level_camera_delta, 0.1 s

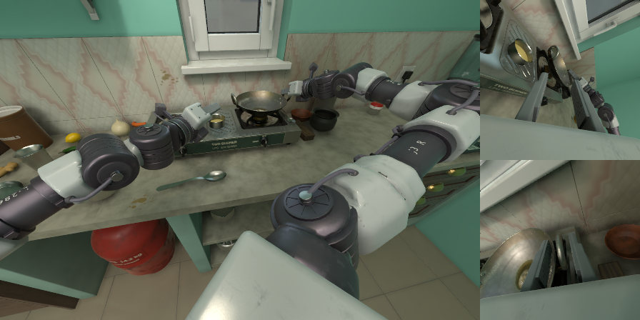R 206 260 740, -36 40 84, 93 19 31, 32. L -83 220 462, 40 11 91, 62 -76 -18, 43. Camera 348, 0 67 74, 100 0 0

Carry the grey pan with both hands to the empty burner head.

R500499501500501500468 L500500500
